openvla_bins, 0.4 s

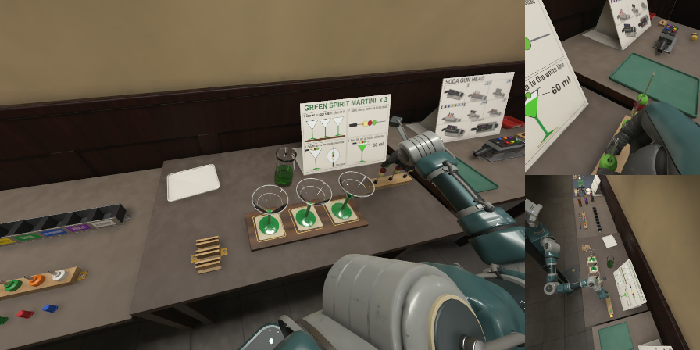R 467 -42 688, -16 35 92, 93 -27 26, 5, tips 15 33 124, 16 60 125, 7 45 63, -10 43 56, -22 42 51. Base. Head -38 46. Camera 1419, 0 -70 -72

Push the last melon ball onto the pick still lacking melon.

128 135 135 128 128 128 0 128 128 128 128 128 128 128 128 128 128 128 128 128 128 128 128 128 128 128 128
